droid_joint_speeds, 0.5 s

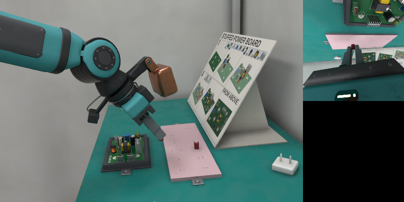R joints -9 -7 119 -13 35 22, 680 70 80, 56 -4 -83, 7 100 -1, 12. Camera 430 -477 344, 38 88 -29, 90 -42 -8

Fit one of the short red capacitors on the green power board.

[0.17, -0.03, 0.04, 1.09, 0.23, -1.92, 0.93]
